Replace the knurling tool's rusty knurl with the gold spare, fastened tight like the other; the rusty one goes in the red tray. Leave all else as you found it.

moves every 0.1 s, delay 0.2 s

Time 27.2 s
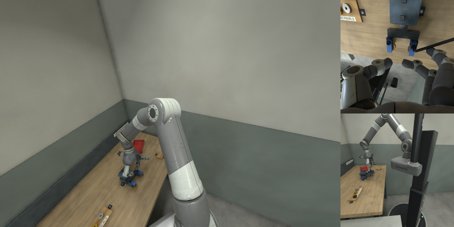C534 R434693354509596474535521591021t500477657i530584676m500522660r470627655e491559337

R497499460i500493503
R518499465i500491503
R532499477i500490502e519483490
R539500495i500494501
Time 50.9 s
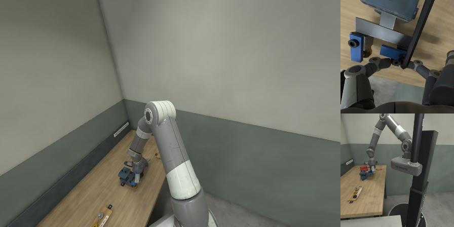C534 R445717363500600500510500600026t500473658i530624657m500522660r470624657e490562340

Rt500499500m500499500
Rt500502498i500497503m500494497r500496503
Rt500504497i500493506m500490495r500493506
Rt500506497m500489495r500493506
Ri500492506r500492506
R502500499t500508497i500492506m500488495r500492506
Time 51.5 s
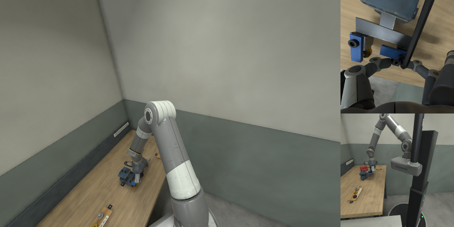C534 R445717363500600500510500600024t500474658i530622659m500521660r470622659e490562340

R505500498i500492506r500492506
R507500497i500492505r500492505
R509500496i500492505r500492505
R511500496i500492505r500492505
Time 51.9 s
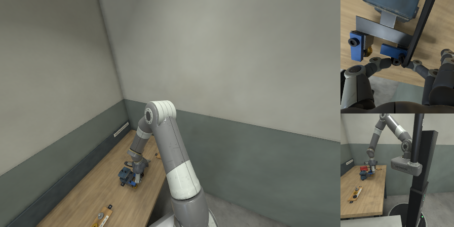C534 R446717362500600500510500600024t500474658i530612667m500521660r470612667e490562339

R513500496i500492505r500492505
R514500495i500492505r500492504
R512495496i500494503r500493503
R510488497t500507497m500489495r500495502
